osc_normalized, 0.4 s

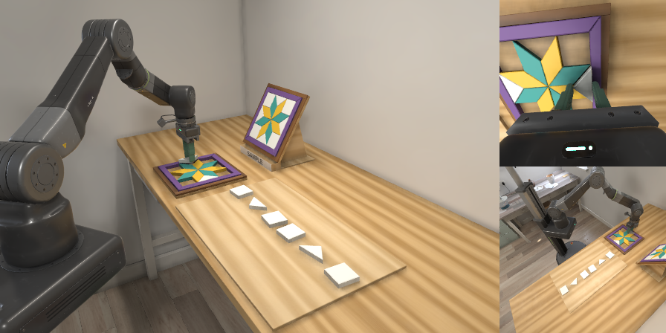R 730 55 49, 0 0 -100, 60 80 0, 37. Base. Camera -387 -709 584, 83 39 -40, 41 -91 -4

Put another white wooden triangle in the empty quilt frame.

[-0.001, 0.003, -0.060, 0.000, 0.000, 0.000, 0.51, 0.000, 0.000, 0.000]
